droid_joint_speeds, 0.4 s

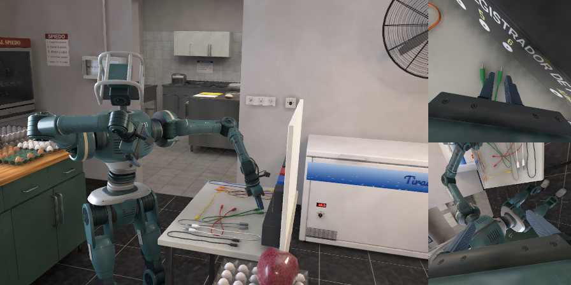R joints -62 141 74 79 -18 94 -172, 419 -114 412, -48 61 -62, 35 -52 -78, 110. L joints 93 71 -121 94 67 -64 98, 446 498 43, 13 32 -94, 91 -42 -1, 23. Torso joints 489. Base. Camera 1606 -738 771, -75 61 -24, 63 78 2

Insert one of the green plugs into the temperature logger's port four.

[0.00, 0.00, 0.00, 0.00, 0.00, 0.00, 0.00, 0.00, -0.02, -0.02, 0.00, -0.02, -0.01, 0.02, 0.02, 0.80, 0.000, 0.000, 0.000, 0.000]
